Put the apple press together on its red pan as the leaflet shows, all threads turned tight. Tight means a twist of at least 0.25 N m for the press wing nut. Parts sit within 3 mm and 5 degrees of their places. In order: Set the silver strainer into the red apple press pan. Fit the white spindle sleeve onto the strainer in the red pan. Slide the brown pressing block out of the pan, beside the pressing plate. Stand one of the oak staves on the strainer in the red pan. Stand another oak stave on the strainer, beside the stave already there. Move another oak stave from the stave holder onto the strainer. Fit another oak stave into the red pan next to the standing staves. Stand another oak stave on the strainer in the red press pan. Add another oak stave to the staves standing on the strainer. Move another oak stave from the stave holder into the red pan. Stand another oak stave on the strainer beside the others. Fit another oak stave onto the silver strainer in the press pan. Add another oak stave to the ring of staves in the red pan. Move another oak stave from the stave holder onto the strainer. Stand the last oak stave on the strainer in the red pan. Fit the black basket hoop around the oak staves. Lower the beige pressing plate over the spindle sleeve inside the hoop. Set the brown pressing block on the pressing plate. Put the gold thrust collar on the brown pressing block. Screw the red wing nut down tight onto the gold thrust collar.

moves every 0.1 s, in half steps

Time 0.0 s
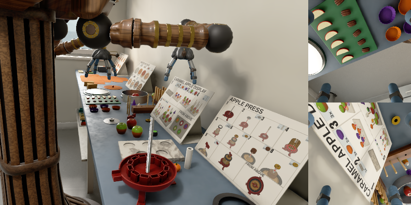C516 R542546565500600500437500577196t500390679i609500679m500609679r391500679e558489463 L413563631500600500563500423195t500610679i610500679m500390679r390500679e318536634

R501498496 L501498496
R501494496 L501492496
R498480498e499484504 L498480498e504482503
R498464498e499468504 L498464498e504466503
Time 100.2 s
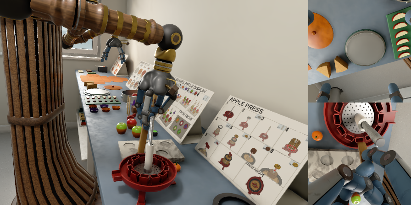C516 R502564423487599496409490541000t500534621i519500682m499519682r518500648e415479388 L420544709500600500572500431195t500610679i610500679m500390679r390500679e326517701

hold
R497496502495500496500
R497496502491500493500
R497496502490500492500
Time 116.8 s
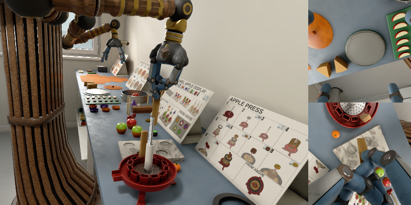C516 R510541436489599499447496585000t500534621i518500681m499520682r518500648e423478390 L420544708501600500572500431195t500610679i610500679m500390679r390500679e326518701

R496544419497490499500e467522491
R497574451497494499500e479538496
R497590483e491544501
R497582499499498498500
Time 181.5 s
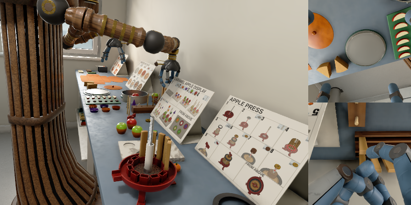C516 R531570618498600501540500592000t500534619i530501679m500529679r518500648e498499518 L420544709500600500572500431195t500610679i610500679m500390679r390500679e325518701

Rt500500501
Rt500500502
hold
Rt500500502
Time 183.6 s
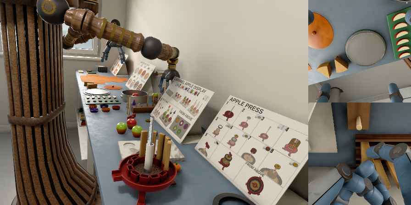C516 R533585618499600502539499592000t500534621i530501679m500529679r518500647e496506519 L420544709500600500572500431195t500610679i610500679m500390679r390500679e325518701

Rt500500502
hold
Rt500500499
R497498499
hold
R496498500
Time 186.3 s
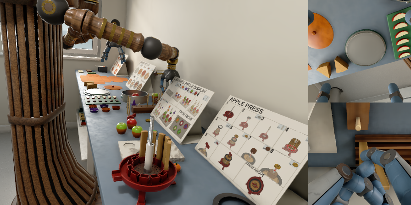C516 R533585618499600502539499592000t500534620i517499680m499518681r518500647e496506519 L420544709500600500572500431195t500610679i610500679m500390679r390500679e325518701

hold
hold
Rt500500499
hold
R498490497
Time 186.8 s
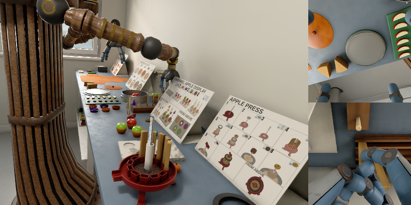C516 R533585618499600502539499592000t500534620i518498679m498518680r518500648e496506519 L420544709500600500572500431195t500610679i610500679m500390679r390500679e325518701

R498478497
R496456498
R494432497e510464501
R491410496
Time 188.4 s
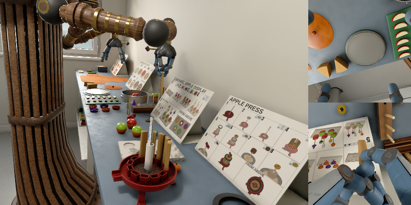C516 R518545578500600501558499581000t500534619i518498679m498518680r518500647e500489475 L420544709500600500572500431195t500610679i610500679m500390679r390500679e325518701

R495492389499514503500e476492403
R495494389499514503500
R495494389498516504500
R496492391498516504500e463494413
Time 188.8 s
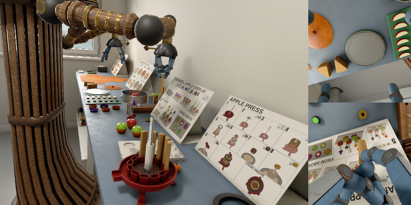C516 R517543554499600501567500575000t500534619i518498679m498518680r518500647e493489453 L420544709501600500572500431195t500610679i610500679m500390679r390500679e325518701

R497492393498514501500e459462410
R496492391498514501500e453456407
R495492389498514501500e448480415
R494492390499514503500e444498419
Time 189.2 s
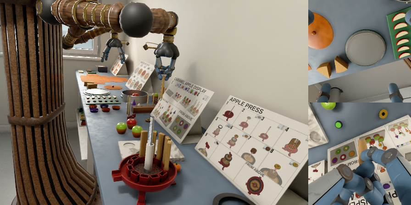C516 R517542531499600500574500567000t500534619i518498679m498518680r518500647e482483433 L420544709501600500572500431195t500610679i610500679m500390679r390500679e325518701

R496492391499514503500e441500428
R496492391497514502500e438500430
R497492393498514501500e436496433
R496494394498514501500e437494440
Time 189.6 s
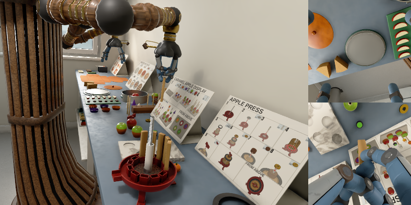C516 R516541507498600500581501559000t500534619i518498679m498518680r518500647e468483416 L420544709500600500572500431195t500610679i610500679m500390679r390500679e325517700

R496490394498514501500
R495490392498514501500
R496492391498514501500e432494452
R496492391498514501500e433492456
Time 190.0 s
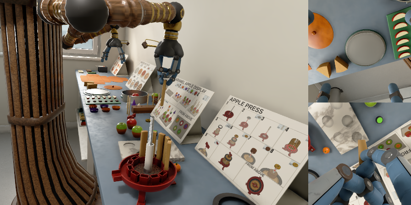C516 R516539483497600500587502549000t500534619i518498679m498518680r518500647e452482403 L420544709500600500572500431195t500610679i610500679m500390679r390500679e326518701

R496492394498514501500e436484461
R496492394497514499500e434454462
R496492394497514499500e437454467
R494490395498514501500e440476473
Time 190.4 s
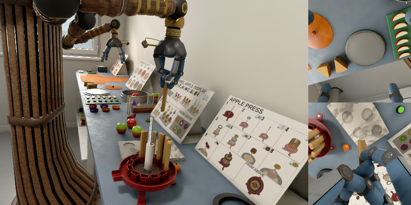C516 R515537460497600499592503540000t500534619i518498679m498518680r518500647e436476395 L420544709500600500572500431195t500610679i610500679m500390679r390500679e326518701

R496492394498514501500e446494478
R496494394498514501500e449498481
R496492394498514501500e450494483
R496490394497516499500e457494486
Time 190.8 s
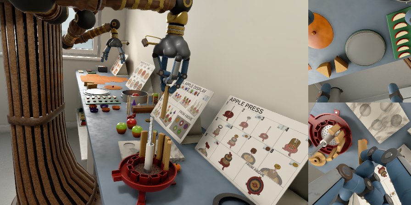C516 R515536436496600500595504530000t500534619i518498679m498518680r518500647e424474390 L420544709500600500572500431195t500610679i610500679m500390679r390500679e326518701

R496490394497516499500e461494488
R494492395497514499500e467492491
R495492396497514499500e473492493 Le502500503
R497494395497514499500e481494495
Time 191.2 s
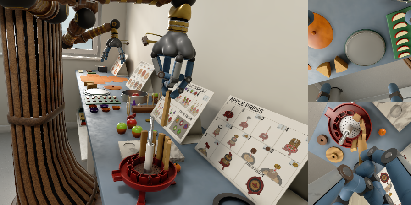C516 R514534412496600499598504518000t500534619i518498679m498518680r518500647e416473388 L420544708500600500572500431195t500610679i610500679m500390679r390500679e326517701

R497500395498514501500e482494497
R495526417497510499500
R497564455497506499500
R499588487
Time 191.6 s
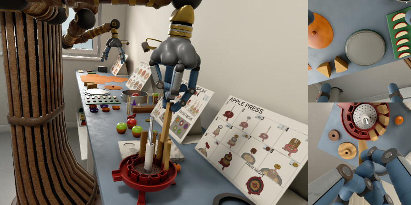C516 R514541395495600500599505511000t500534619i518498679m498518680r518500647e413477387 L420544708500600500572500431195t500610679i610500679m500390679r390500679e326517701

R500602500e497552502
R499592503e499542503
R498568504
R498540504
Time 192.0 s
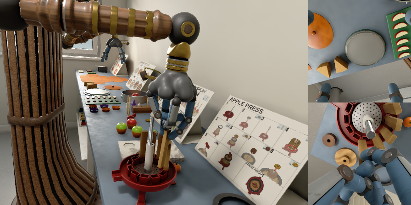C516 R514561394495600499599505511000t500534619i518498679m498518680r518500647e413486388 L420544708500600500572500431195t500610679i610500679m500390679r390500679e326518701

R498516504
hold
hold
hold
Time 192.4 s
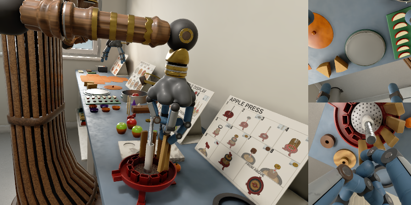C516 R514563395495600499599505511000t500534619i518498679m498518680r518500647e413488388 L420544708500600500572500431195t500610679i610500679m500390679r390500679e326518701

hold
R498498504
hold
hold
hold
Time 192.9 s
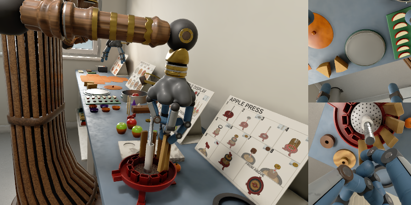C516 R514563395495600499599505511000t500534619i518498679m498518680r518500647e413488388 L420544708500600500572500431195t500610679i610500679m500390679r390500679e326518701

hold
R498502504505502493500
R499504505509506488500
R498502504507504489500
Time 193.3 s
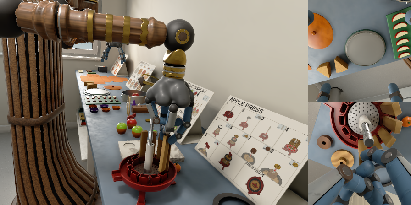C516 R514564396500600502600500509000t500534619i518498679m498518680r518500647e410491388 L420544708500600500572500431195t500610679i610500679m500390679r390500679e326518701

hold
hold
hold
R498506501
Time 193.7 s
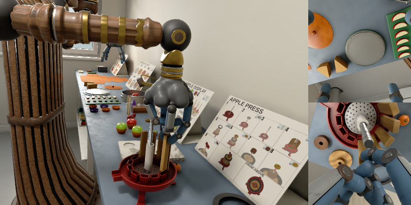C516 R514564396502600503600497508000t500534619i518498679m498518680r518500647e409492388 L420544708500600500572500431195t500610679i610500679m500390679r390500679e326518701

R497512499
R497514499
R498512501
R497508502
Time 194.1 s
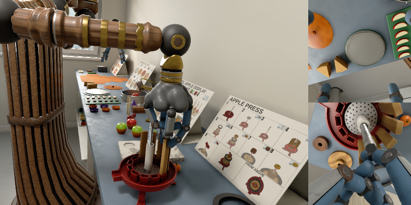C516 R514566396502600503600498508000t500534619i518498679m498518680r518500647e409493388 L420544708500600500572500431195t500610679i610500679m500390679r390500679e326518701

hold
hold
hold
R498508501
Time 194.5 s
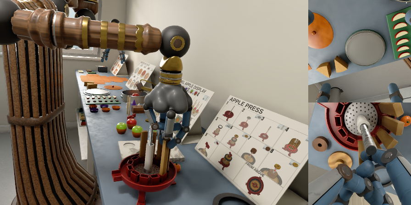C516 R514567396502600503600497508000t500534619i518498679m498518680r518500647e408494388 L420544708500600500572500431195t500610679i610500679m500390679r390500679e326518701

R498518501
R498524501
R498522501e505504501
R498512501
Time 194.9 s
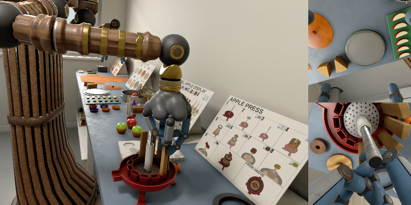C516 R514573396502600503600498508000t500534619i517498679m498518680r518500647e409496389 L420544708500600500572500431195t500610679i610500679m500390679r390500679e326517701

R498502501500500500500
hold
hold
Rt500500502i505500500m500505500
hold
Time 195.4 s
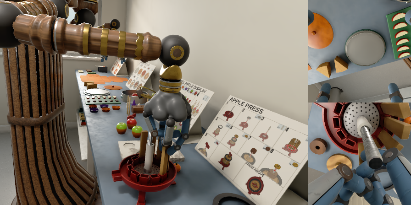C516 R514573396502600503600498508000t500534620i519498679m498519679r518500647e409496389 L420544708500600500572500431195t500610679i610500679m500390679r390500679e326517701

Rt500500502i505500500m500505500
Rt500499500i505500500m500505500
Rt500499499i505501500m501505500
Ri504502500
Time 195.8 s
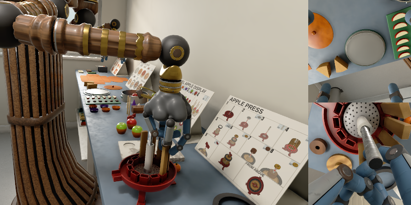C516 R514573396502600503600498508000t500534619i525498679m499525679r518500648e409496389 L420544708500600500572500431195t500610679i610500679m500390679r390500679e326517701

Rt500500501i503502500
hold
Rt500500502m501501499
Rt500500502
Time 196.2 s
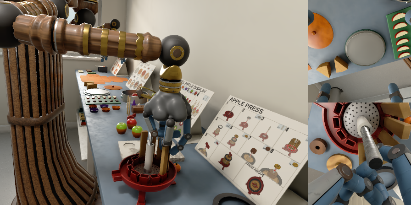C516 R514573396502600503600498508000t500534621i527500679m500527679r518500647e409496389 L420544708500600500572500431195t500610679i610500679m500390679r390500679e326517701

hold
hold
R498482501t500500499
R498462501t500499499
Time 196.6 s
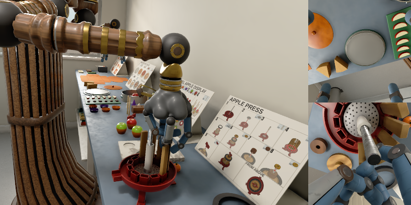C516 R514570396502600503600498508000t500535620i527500679m500527679r518500648e409495388 L420544708500600500572500431195t500610679i610500679m500390679r390500679e326517701

R497434502
R496416509e503454494
R497434546500496500500t500500501
R494468585502490499500t500500502
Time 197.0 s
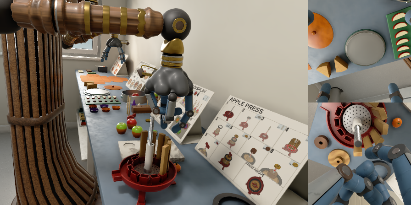C516 R514557403502600503599497511000t500534620i527500679m500527679r518500647e409488387 L420544708500600500572500431195t500610679i610500679m500390679r390500679e326517701

R493492604502486499500e511508503
R494502608502486499500e516508504
R494506608502488499500t500500501e521506504
R494506608503488498500t500500499e525512506
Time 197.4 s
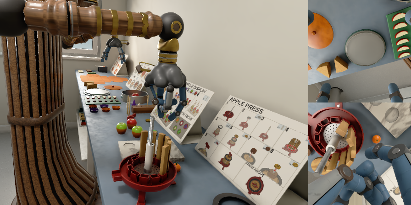C516 R513557423503600503598496519000t500534620i527500679m500527679r518500648e412489388 L420544708500600500572500431195t500610679i610500679m500390679r390500679e326517701

R493506606503486498500e527514507
R493506606503486498500e537514511
R494506605502486499500t500500501e542516512
R494504605502488499500e545512513
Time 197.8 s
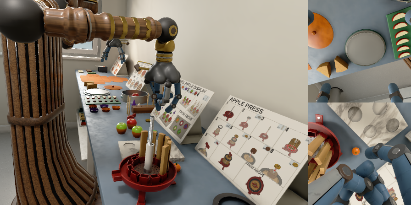C516 R512558446504600505595494529000t500534619i527500679m500527679r518500648e419492390 L420544709500600500572500431195t500610679i610500679m500390679r390500679e326517701

R493506606503488498500t500500502e550512517
R493506606503486498500e553512520
R493504604503486498500e558512524
R493504604502488499500e562514526
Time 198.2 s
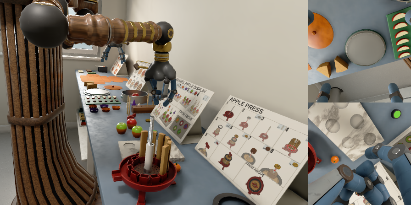C516 R511560473505600507592493539000t500535621i527500679m500527679r518500648e431494394 L420544709500600500572500431195t500610679i610500679m500390679r390500679e326517701

R493506606501488497500t500499499e568514532
R493506606502486496500e568512537
R493504604503486498500e566514538
R493504604503486498500e571514546
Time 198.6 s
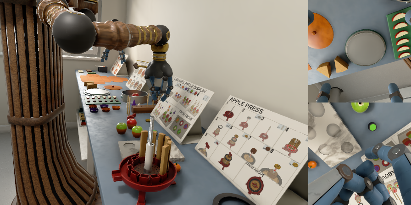C516 R510561496506600508587491548000t500534619i527500679m500527679r518500648e446497402 L420544709500600500572500431195t500610679i610500679m500390679r390500679e326517701

R493506606503486498500t500500501e574512552
R493506604502488496500t500500502
R493506604501488497500t500501502
R493504604502486499500
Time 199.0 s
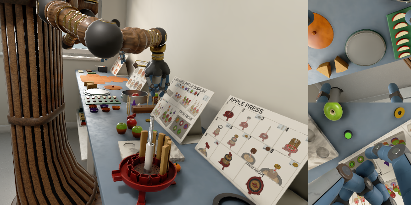C516 R509563517507599509583490555000t500534621i527500679m500527679r518500647e463499415 L420544709500600500572500431195t500610679i610500679m500390679r390500679e326518701

R493504604503486498500t500500501e567506567
R493504604502488496500t500499499
R492504602502488496500
R493506604503486498500
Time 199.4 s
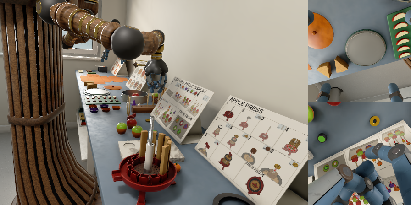C516 R508564543507599510576488564000t500534619i527500679m500527679r518500648e478501432 L420544709500600500572500431195t500610679i610500679m500390679r390500679e326518701

R493506604503486498500e554506584
R492504602502488496500t500500501e551498588
R492504602502488496500t500500502e545502589
R492504602502486496500e540506592
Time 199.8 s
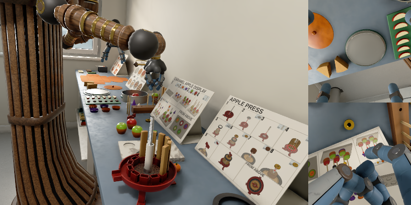C516 R507566567507599512569486571000t500534621i527500679m500527679r518500647e490501452 L420544709500600500572500431195t500610679i610500679m500390679r390500679e325517701

R495504603502486496500e536504593
R497506601502486496500t500500501e531502597
R503506600503486498500t500500499e526500596
R510504601505486497500e521498595
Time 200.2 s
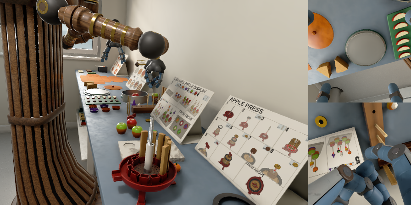C516 R507567590507599513560485578000t500534620i527500679m500527679r518500648e497502474 L420544709500600500572500431195t500610679i610500679m500390679r390500679e325518701

R523502598504486495500e517494592
R534504594504486495500e511498591
R545504589505486497500t500500501e508496588
R556506583503486498500t500500502e504494581
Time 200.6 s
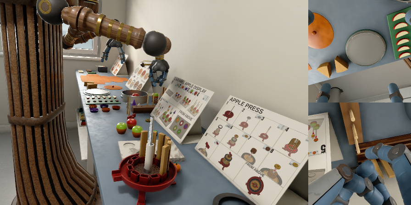C516 R516569611507599515551483584000t500534620i527500679m500527679r518500647e500500494 L420544709500600500572500431195t500610679i610500679m500390679r390500679e325517701

R567504575504486495500t500500502e502490578
R574504568504486495500
R579502560505486497500
R581504552505488497500t500499499
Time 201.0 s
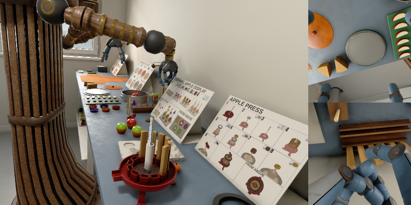C516 R530570625506598517543482589000t500535621i527500679m500527679r518500648e500499511 L420544709500600500572500431195t500610679i610500679m500390679r390500679e325517701

R570502540504490495500
R550500526
R527498510502498496500
Rt500500501
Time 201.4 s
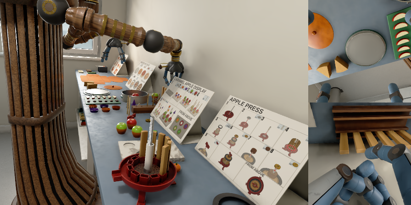C516 R541571633505598519538480590000t500534619i527500679m500527679r518500648e498498522 L420544709500600500572500431195t500610679i610500679m500390679r390500679e325517701

Rt500500502
hold
hold
Rt500500501
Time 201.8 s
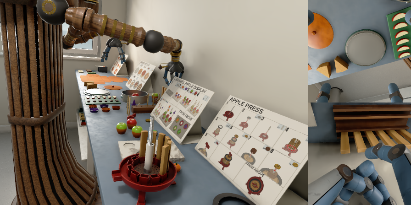C516 R541571632506598520538480590000t500534620i527500679m500527679r518500648e498498521 L420544709500600500572500431195t500610679i610500679m500390679r390500679e325517701

Rt500500499
R500498496
Re500492504
R498498497t500500501
hold
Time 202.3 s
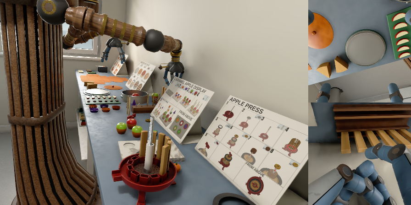C516 R542571632507598520538479590000t500534620i527500679m500527679r518500648e498497521 L420544709500600500572500431195t500610679i610500679m500390679r390500679e325517701

Rt500500502
R499504498
R502516499
R502530499
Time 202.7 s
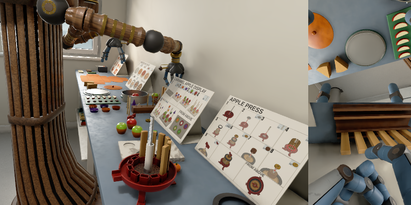C516 R542574632506598519538480590000t500535621i527500679m500527679r518500648e498498521 L420544709500600500572500431195t500610679i610500679m500390679r390500679e325517701

R504542500t500499499
R504546500
R500540500
R496530498
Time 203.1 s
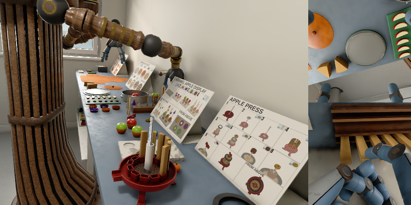C516 R543582632506598519538480590000t500534619i527500679m500527679r518500648e496503523 L420544709500600500572500431195t500610679i610500679m500390679r390500679e325517701

R498522497t500500501
R499512498t500500502
hold
Rt500500502
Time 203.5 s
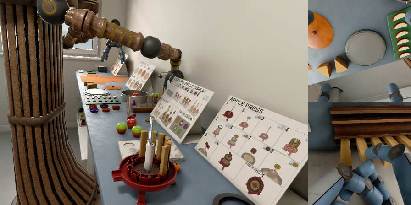C516 R543586632507598520538479590000t500534621i527500679m500527679r518500647e496505523 L420544709500600500572500431195t500610679i610500679m500390679r390500679e325517701

hold
Rt500500499
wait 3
R496498498t500500501
Rt500500502
Rt500500502
hold
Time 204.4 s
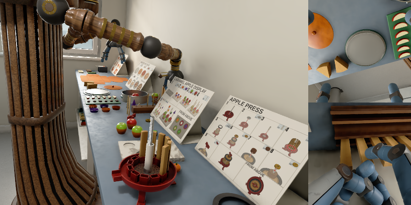C516 R543586632507598520538479590000t500534621i527500679m500527679r518500647e496505523 L420544709500600500572500431195t500610679i610500679m500390679r390500679e325517701

Ri495500500m500495500
Rt500499499
Ri495500500m500495500
Ri495500500m500495500
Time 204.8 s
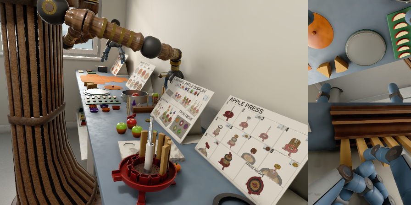C516 R543586632507598520538479590000t500534619i523500679m500523679r518500648e496505523 L420544709500600500572500431195t500610679i610500679m500390679r390500679e325517701

Ri495500500m500495500
Rt500500501i495500500m500495500
Rt500500502i495501500m500495500
R498498497i495502499m501495499
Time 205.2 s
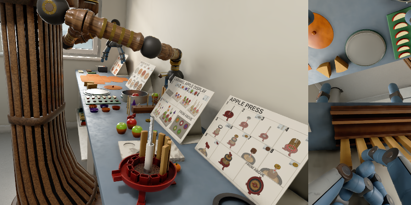C516 R543586632507598520538479590000t500534620i519499680m499520680r518500647e496505523 L420544709500600500572500431195t500610679i610500679m500390679r390500679e325517701

Ri495503500m502495500
Ri494503499m504495500
Rt500500499i493504498m505494499
Ri491505495m507491496
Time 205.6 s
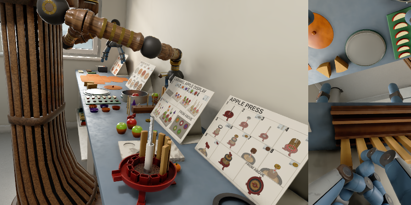C516 R543586632506598520538479590000t500534620i517499681m499520682r518500648e496505523 L420544709500600500572500431195t500610679i610500679m500390679r390500679e325517701

hold
R497496499
R497484499t500500501i498502498m502494497e501488506
R498468497i497503497m503493496e505478501
